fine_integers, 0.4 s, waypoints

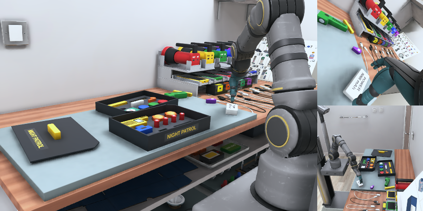R 436 -349 84, 0 0 -100, 54 -84 0, 81, tips 13 -13 102, 18 93 102, 3 93 104. Base. Camera -148 597 360, 69 -66 -29, -68 -73 4
43582,-34921,8375,-30107,-8852,-15,8060,1258,-1313,10161,1804,9255,10218,327,9290,10353,0,0,0

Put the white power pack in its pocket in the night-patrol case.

43577,-35051,4866,-30161,-8861,-33,8060,1260,-1468,10034,1791,9199,10267,334,9361,10375,8,-15,-1
